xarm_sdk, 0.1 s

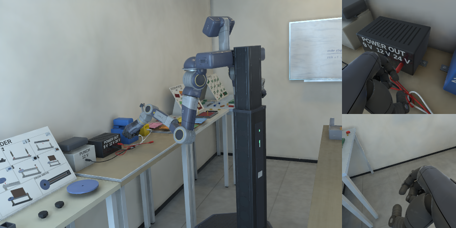R 264 -734 185, 68 -19 -71, -27 -96 0, 10, tips 17 29 106, 18 65 108, 6 43 74, -10 40 66, -21 39 59. L 526 321 80, 45 -23 -86, -43 -90 1, 10, tips 17 -29 107, 17 -65 108, 7 -43 74, -10 -40 66, -22 -40 59. Base. Camera -1038 1552 610, 68 -70 -20, -72 -69 -7
right.set_servo_cartesian([263.5, -734.5, 185.4, 179.7, -44.6, -15.2])
right.set_gripper_position(87)
right.move_thumb(17.4, 29.4, 106.1)
right.move_index(17.7, 65.0, 107.6)
right.move_middle(6.2, 43.5, 74.1)
right.move_ring(-9.7, 40.2, 66.3)
right.move_little(-21.0, 39.1, 59.5)
left.set_servo_cartesian([525.6, 321.2, 79.7, 179.2, -30.5, -24.8])
left.set_gripper_position(87)
left.move_thumb(17.2, -29.3, 106.6)
left.move_index(17.5, -64.9, 107.6)
left.move_middle(6.6, -43.3, 74.0)
left.move_ring(-9.8, -40.2, 65.8)
left.move_little(-21.6, -39.8, 59.0)
base.move(0.0, 0.0, 0.0)

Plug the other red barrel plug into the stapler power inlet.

right.set_servo_cartesian([263.5, -734.3, 185.3, 179.8, -44.6, -15.3])
right.move_thumb(17.5, 29.3, 106.1)
right.move_index(17.9, 65.3, 107.6)
right.move_middle(6.4, 43.8, 73.7)
right.move_ring(-9.8, 40.1, 65.9)
right.move_little(-20.8, 39.0, 59.5)
left.set_servo_cartesian([522.6, 295.2, 77.5, 179.2, -30.9, -38.8])
left.set_gripper_position(88)
left.move_thumb(17.7, -29.8, 105.7)
left.move_index(17.0, -65.3, 108.1)
left.move_middle(6.5, -43.4, 74.2)
left.move_ring(-9.9, -40.8, 65.2)
left.move_little(-21.6, -39.4, 58.8)
base.move(0.1, 0.0, 0.0)
